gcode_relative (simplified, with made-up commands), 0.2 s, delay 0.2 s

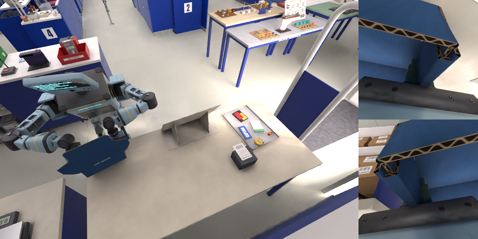R 577 -107 73, 43 7 -90, -17 99 0, 9. L 535 145 74, 44 7 -90, -16 99 0, 9. Base. Camera 1247 353 1065, -62 20 -76, 36 93 -5

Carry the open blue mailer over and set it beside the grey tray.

T1 G91 G1 X-23.3 Y-28.9 Z14.8 A0.0 B-0.1 C-2.0 S6.6
T2 G91 G1 X-14.3 Y-27.3 Z14.4 A0.1 B0.0 C-1.9 S6.6
